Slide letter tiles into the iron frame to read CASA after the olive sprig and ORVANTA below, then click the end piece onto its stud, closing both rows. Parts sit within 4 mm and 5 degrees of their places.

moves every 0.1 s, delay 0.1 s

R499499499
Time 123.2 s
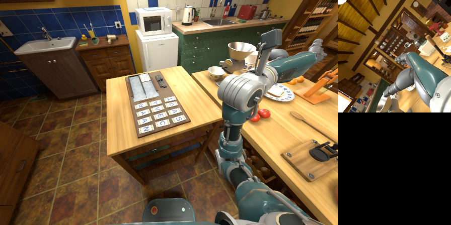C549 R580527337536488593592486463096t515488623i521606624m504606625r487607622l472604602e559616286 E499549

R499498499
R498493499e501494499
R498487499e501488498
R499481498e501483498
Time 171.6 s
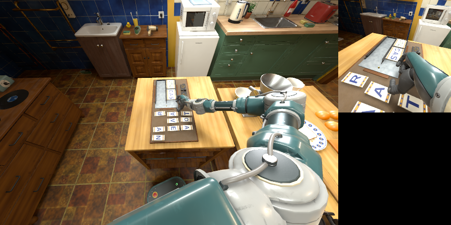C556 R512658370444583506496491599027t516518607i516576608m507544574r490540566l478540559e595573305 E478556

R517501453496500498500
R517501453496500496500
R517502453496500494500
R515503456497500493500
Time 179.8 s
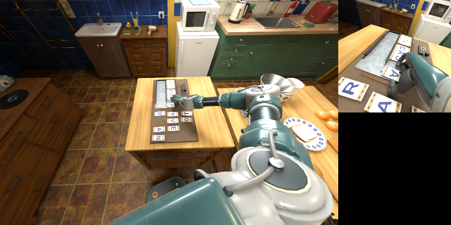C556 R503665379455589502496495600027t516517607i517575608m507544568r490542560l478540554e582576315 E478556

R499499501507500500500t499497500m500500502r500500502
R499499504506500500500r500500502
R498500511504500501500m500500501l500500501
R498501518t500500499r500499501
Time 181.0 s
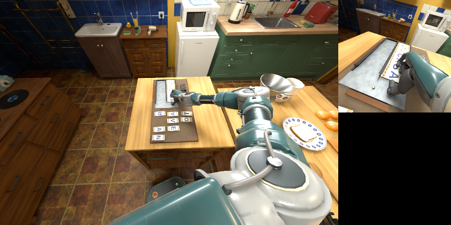C556 R502665392454588512496484599029t517515607i516575608m507544574r490540566l479539559e577579317 E478556

R500496498
R502491494t498501499
R506485484499500503500
R511483473498500505500t501500500
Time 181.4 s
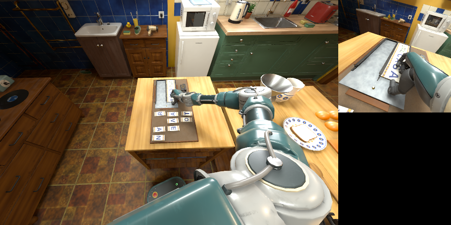C556 R503663391454588513496484599027t515517606i516575608m507544574r490540566l479539559e578578316 E478556

R518488463496500507500t501501500
R523495457495500508500
R525499454495500506500
R525500454495501503500e528487475
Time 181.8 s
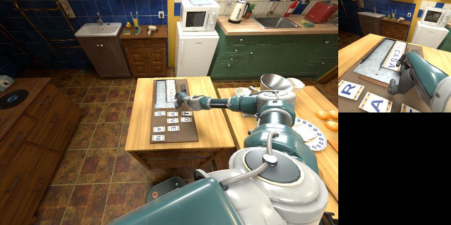C556 R509658379448585509497488599027t516518606i516575608m507544574r490540566l479539559e592575307 E478556

R524501454494502498500
R523502455494502494500
R521504460495501493500
R518505466496501493500
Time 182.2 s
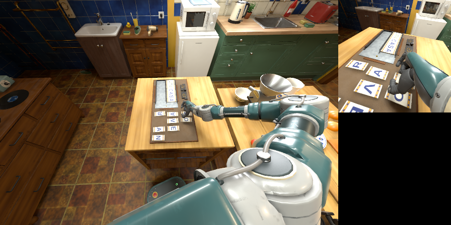C556 R521659357448585503501497600026t516518606i516575608m507544574r490540566l479539559e602569298 E478556

R512506477497500495500
R505507488
R502505495499500499500
hold
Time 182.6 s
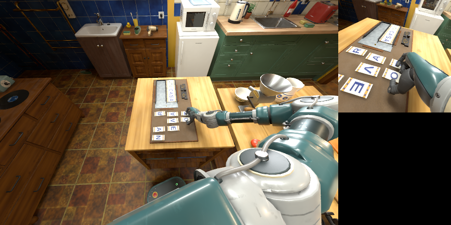C556 R527661348454589500501500600026t516518606i516575608m507544574r490540566l479539559e605566294 E478556

R499499499
hold
R499500499
R499505499
R499510498
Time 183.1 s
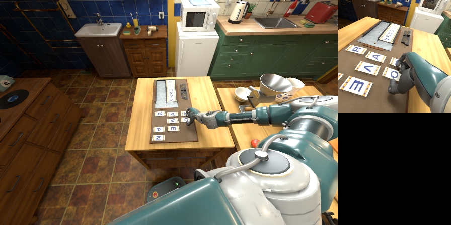C556 R527662347455589500501501600026t516518606i516575608m507544574r490540566l479539559e605566294 E478556

R499511498500499499500
R499510498
R499506499
hold
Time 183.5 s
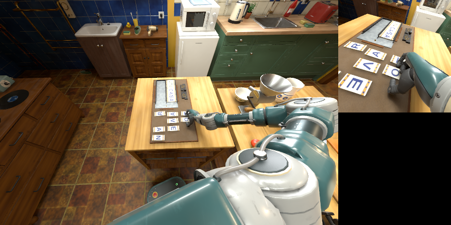C556 R527666347455589499500501600026t516518606i517575607m507544574r490540566l479539559e604569295 E478556

R500503498i499501501
hold
Rt501503500i500498501
Rt501505500i500496501
hold
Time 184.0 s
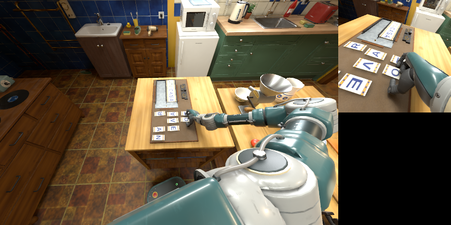C556 R527666347455589500500500600025t516519606i517575607m507544574r490540566l479539559e604569295 E478556

Ri500496501
Ri500496501
Ri500496501
Rt501503500i500500501
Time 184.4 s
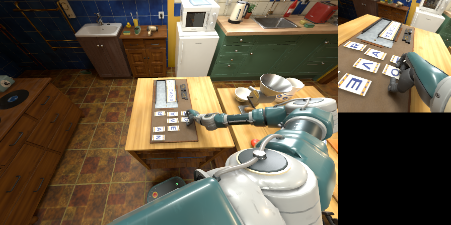C556 R527666347455589500500500600018t517523606i517570607m507544574r490540566l479539559e604569295 E478556

R499502498t500499500
Rt500502499i500498499m500500499r500500499
Rt500502499i500496499m500500497r500500497l500500498
Rt500503499
R499498498t500504499i500495499m500500497r500500497l500500497
R499493499t500505499m500500497r500500497
